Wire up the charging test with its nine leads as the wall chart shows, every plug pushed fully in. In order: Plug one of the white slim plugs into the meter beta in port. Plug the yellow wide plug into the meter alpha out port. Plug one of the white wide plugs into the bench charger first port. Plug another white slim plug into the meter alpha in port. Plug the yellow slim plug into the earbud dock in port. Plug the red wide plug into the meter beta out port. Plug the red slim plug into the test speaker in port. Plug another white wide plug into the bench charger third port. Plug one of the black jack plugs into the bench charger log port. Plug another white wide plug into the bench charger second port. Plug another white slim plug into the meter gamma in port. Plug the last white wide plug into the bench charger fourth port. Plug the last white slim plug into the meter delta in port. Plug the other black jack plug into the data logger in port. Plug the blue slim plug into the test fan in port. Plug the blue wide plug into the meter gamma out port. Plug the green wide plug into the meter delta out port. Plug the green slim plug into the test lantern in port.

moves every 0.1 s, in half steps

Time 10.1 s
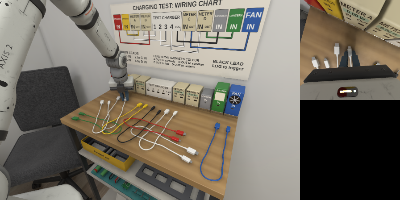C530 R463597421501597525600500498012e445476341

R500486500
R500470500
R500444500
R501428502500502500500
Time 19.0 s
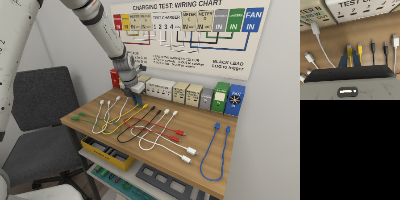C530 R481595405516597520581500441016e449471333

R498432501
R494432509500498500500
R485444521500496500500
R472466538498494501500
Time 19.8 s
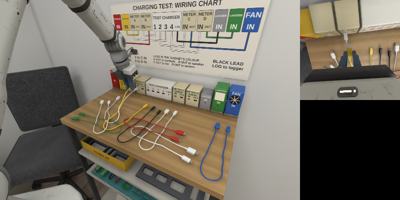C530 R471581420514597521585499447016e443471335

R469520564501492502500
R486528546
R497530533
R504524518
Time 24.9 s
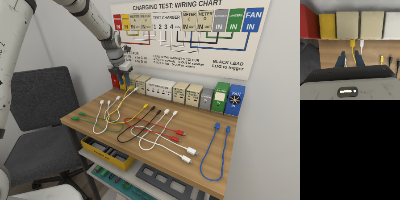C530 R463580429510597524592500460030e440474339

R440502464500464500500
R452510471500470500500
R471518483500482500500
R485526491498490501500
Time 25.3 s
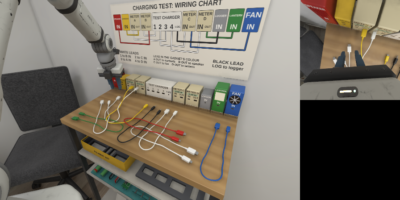C530 R453581423506597525598500480030e437470335

R495524496
R499518498
hold
hold
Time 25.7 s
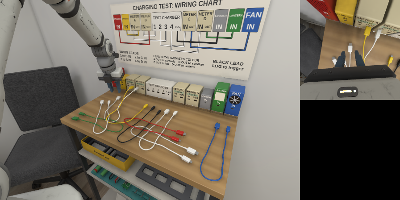C530 R452585423505597525598500482030e437471337

hold
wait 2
R501514502500504500500
R502528503500506500500
R501538506500510500500
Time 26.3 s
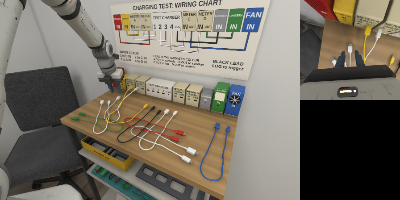C530 R453588423505597525598500479030e437472338

R503538508500512500500
R501532506502510499500
R501528502500506500500
R500520500
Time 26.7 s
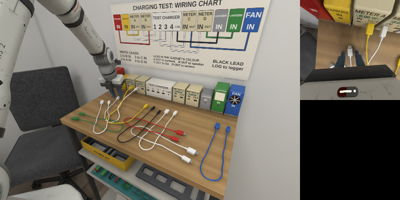C530 R453595424507597525596500473030e437476342

R500514500500502500500
R500510500
R499506498
hold
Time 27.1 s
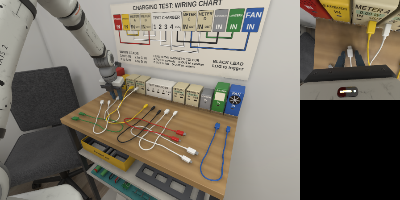C530 R453597425507597525596500472030e437477343

hold
R502502499500500500470
hold
hold
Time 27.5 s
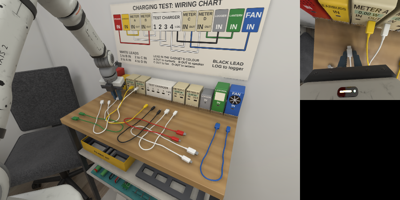C530 R453597424507597525596500472017e438477343

hold
hold
hold
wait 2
R500490500
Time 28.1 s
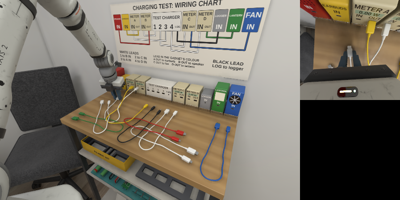C530 R453597424507597525596500472016e437477343

R500472500
R500444500
R503426498
R516430495500502500500
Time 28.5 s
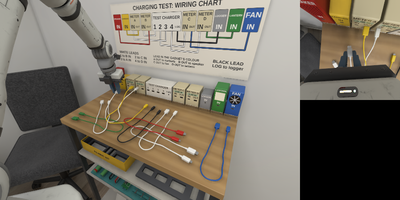C530 R453585424507597525596500472016e437473339

R536448490500508500500
R562472483500514500500
R584488476500518500500
R601500473498520501500
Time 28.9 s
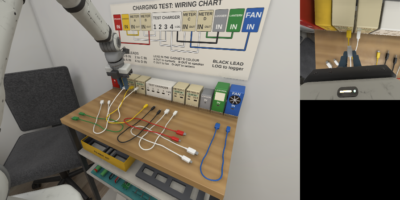C530 R467580420509597524593500463016e441470334

R605504472498520501500
R598510479499518498500
R581518487501516497500
R558528502499510498500
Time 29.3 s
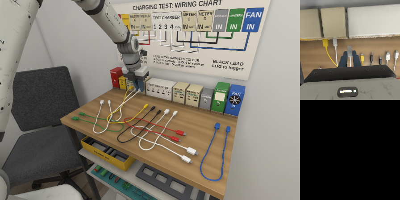C530 R484582417512597522588500453016e449472334

R537530510500506500500
R520526513
R508516509
R503508505
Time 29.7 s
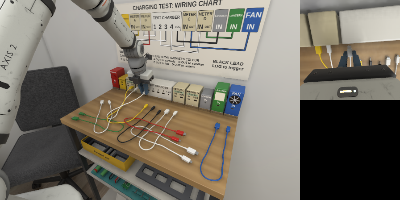C530 R489588419513597522587500450016e453476337

hold
R500500500
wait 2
R500498500
R502496503
R504496507
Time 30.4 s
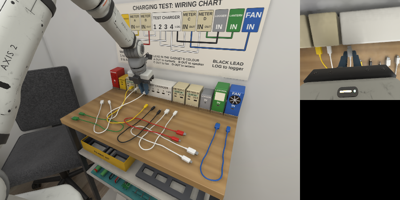C530 R489587420513597522587500450016e453476338

R505498509
R505500509
R505500509
R506500510
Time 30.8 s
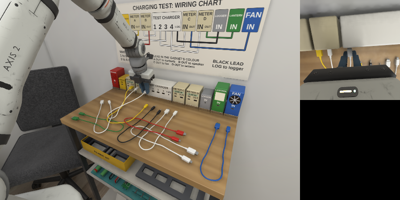C530 R490587421512597521587500450016e454477339

R507500512
R508500514
R509500515
R509500515
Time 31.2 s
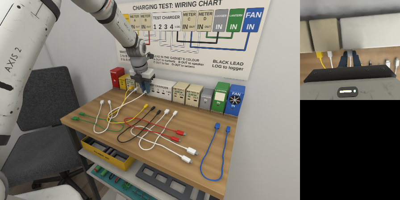C530 R491587422512597521587500450016e454478340

hold
R504500507
R501500502
R499500498
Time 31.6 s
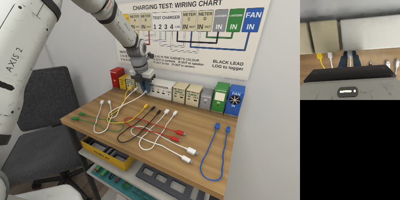C530 R491588423512597521587500450016e454478340

hold
hold
R499500498500500500510
R499500498500500500504
hold
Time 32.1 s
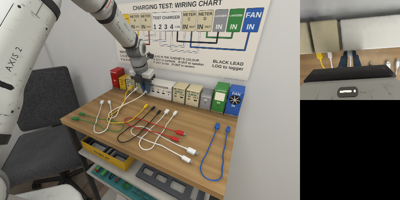C530 R491588423513597522587500450016e454478339

hold
R500498500
hold
hold
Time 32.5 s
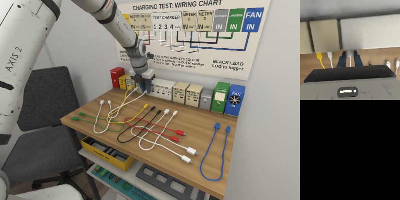C530 R491588422513597522587500450020e454478339

hold
hold
R498488497
R495476491
R490464487
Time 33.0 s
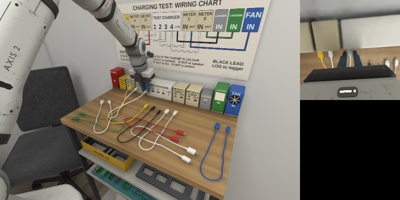C530 R491585422513597522587500450020e453476338

R486462485500496500510
R471474487500488500500
R454488491498476501500
R429498492500462500500
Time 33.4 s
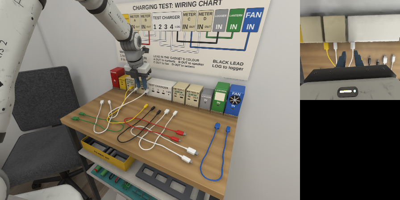C530 R485580419511597523591500458029e450472334

R409500490500452500500
R393498486500444500500
R388498487500440500500
R388498487500438500500
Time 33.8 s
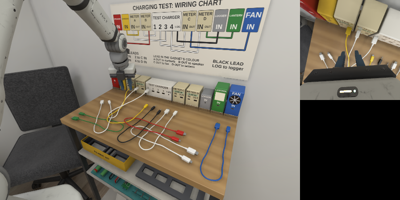C530 R465580417502597526600499494030e443468331

R390498486500442500500
R407502487498450501500
R428508490499460503500
R455518495501474502500
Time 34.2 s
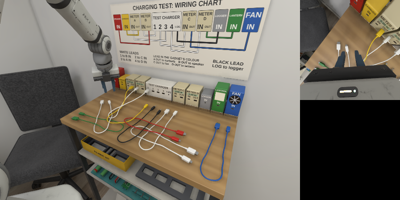C530 R447580415494597524596499527030e437466329

R476526496500488500500
R491526496500496500500
R497518499
R500508500
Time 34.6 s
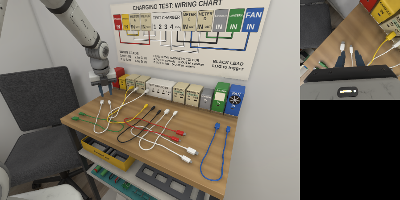C530 R443585414492597524594499535030e436467331

hold
hold
hold
R503512501
R503526501500498500500
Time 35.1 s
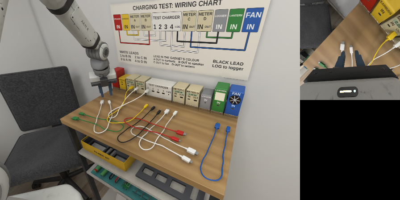C530 R443586414491597524594499535030e436467332

R506538501
R506536501500498500500
R504532502
R501526502
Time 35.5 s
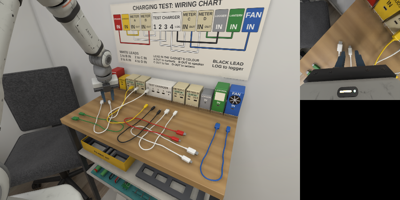C530 R444593414491597524593500536030e437471336

R500520500
R502514499
R500510500
R500506500
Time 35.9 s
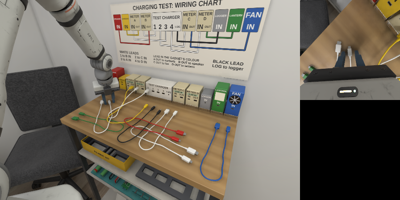C530 R444597415491597524593500536030e438472338

hold
R500502500
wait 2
R500502500500500500470
hold
R497502499
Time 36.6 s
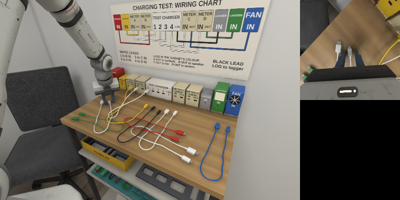C530 R444597414491597524593500536028e438472338

hold
hold
hold
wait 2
R503490501
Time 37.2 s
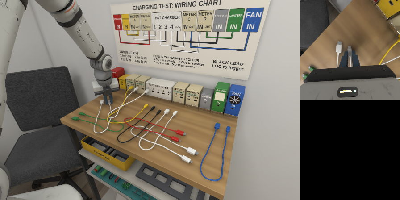C530 R443597414491597524593500536012e437472338

R503476501
R500450500
R500432500
R503430505500506500500
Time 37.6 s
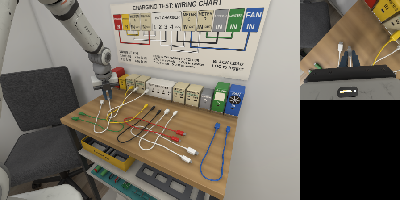C530 R443588414491597524593499536012e437469333

R510444513498516501500
R519466523498532501500
R529484531500546500500
R536498539500558500500
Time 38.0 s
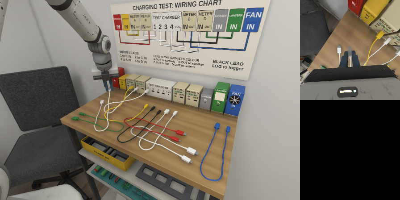C530 R447580419496597525599500517012e437467332

R540500546499566498500
R542502549499568498500
R541504547500566500500
R538512542502556499500
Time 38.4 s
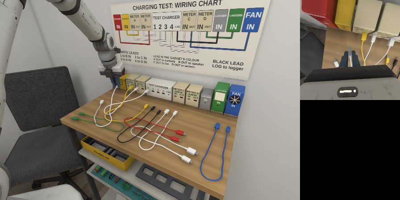C530 R454581427506597524597500476012e437473338

R533520538502544499500
R524528532500526500500
R519530526500514500500
R511524517
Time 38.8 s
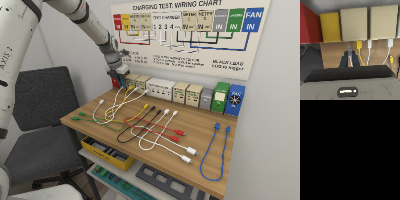C530 R461586435513597521587500451012e439479345

R506514510
hold
hold
hold
hold
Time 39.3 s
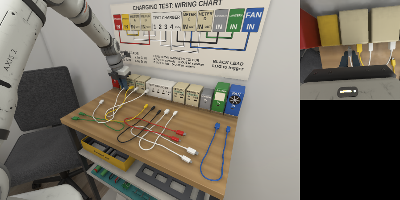C530 R462588436513597522587499450012e440481347

R500500500
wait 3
R502498503
R504498507
R507498507
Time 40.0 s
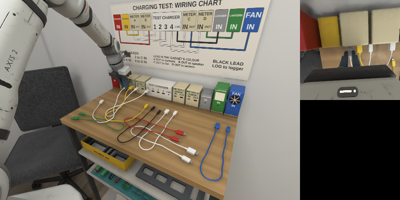C530 R462588437513597522587499450012e440482347

R507500507
R504500507
R505500509
R506500510
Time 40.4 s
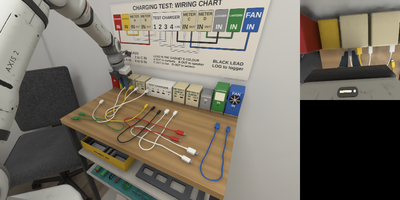C530 R463587438513597521587499450012e440482348

R507500512
R508502514
R508502514
hold
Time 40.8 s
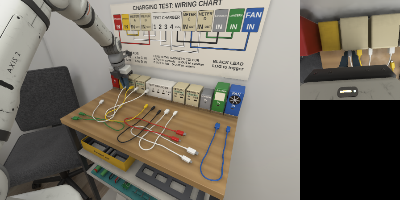C530 R464587439513597521587499450012e441484349

R505502509
R501502502
R499502498
hold
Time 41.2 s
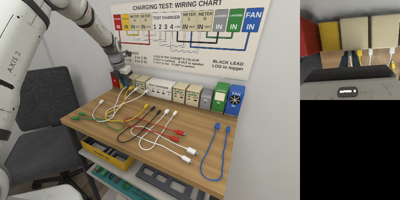C530 R464587439513597522587499450012e441483348

hold
R499500498500500500510
R499500498500500500504
hold
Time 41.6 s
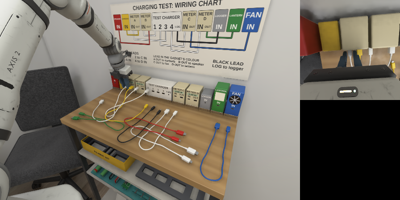C530 R463588439513597522587499450021e440483348

hold
hold
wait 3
R497488495
R495476491
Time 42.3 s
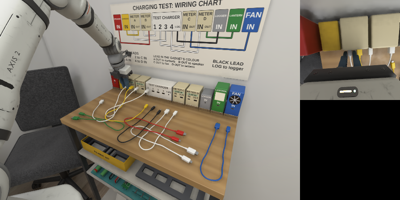C530 R463587439513597522587499450016e440482348

R493464485
R497464483500500500514
R509474476
R525488464
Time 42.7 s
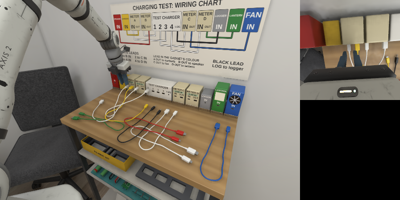C530 R463580435513597522587499450025e440478343

R543496448
R555498433500498500500
R565498422
R571498416
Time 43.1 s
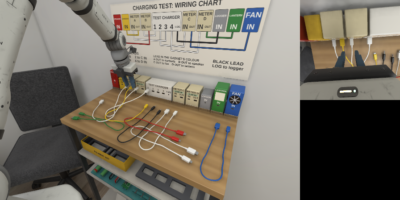C530 R471580425513597522587500451030e444472336

R571498416
R566498421500498500500
R557502432
R545508447
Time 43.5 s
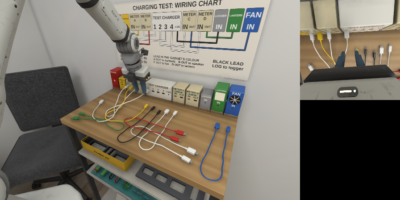C530 R487580407513597523588500452030e449466326

R527518467
R513526483
R506526494
R503518498
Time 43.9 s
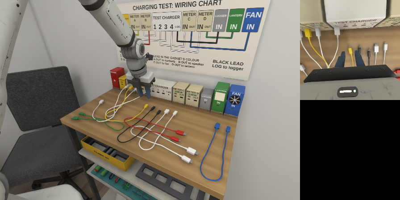C530 R490584402513597523588500452030e452467326

R500508500
hold
hold
R500500500
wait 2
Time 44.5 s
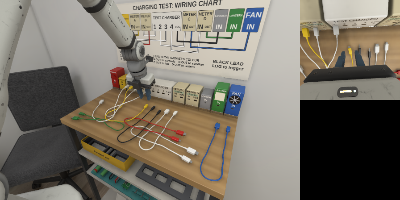C530 R490585402513597523588500452030e452467327

R499500498500496500500
R499502498500494500500
R499512498500490500500
R499526498500488500500
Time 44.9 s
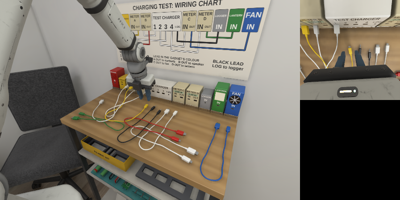C530 R490587402512597523590500457030e453468327

R498536497500486500500
R498536497500486500500
R501532497500490500500
R502528499500494500500
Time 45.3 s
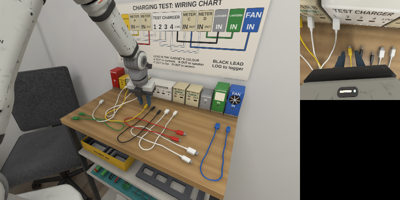C530 R490593401510597524593500464030e455470330

R499522498
R499514498
R500508500
hold
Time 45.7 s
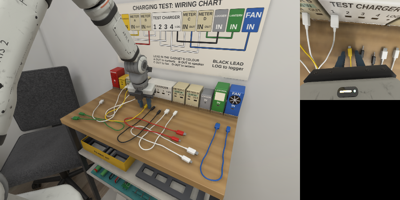C530 R490597401509597524594500465030e456472331

R500502500
hold
hold
R500502500500500500470
hold
R501502502
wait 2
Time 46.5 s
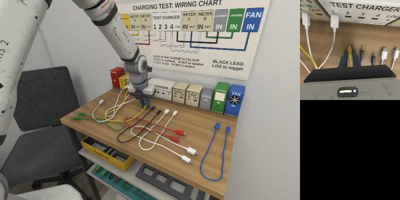C530 R490597401509597524594500465013e456472332

hold
hold
hold
R500490500
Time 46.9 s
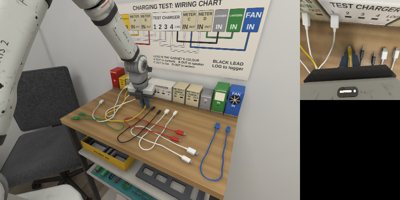C530 R490597401509597524594500465012e456472332

R500474500
R500448500
R497428502
R489430509
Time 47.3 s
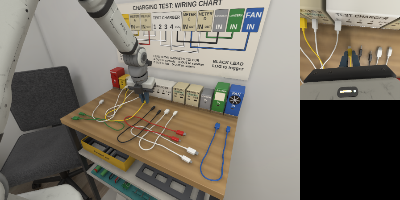C530 R490588401510597524594500465012e453468327

R478446521498502501500
R458470538498504501500
R441488553500506500500
R427498564500508500500
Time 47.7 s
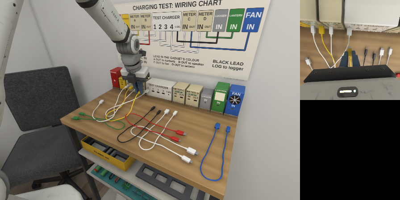C530 R484580407510597523593500463012e448467327

R419502571500510500500
R416500573500510500500
R414500574501510502500
R419500574501508502500
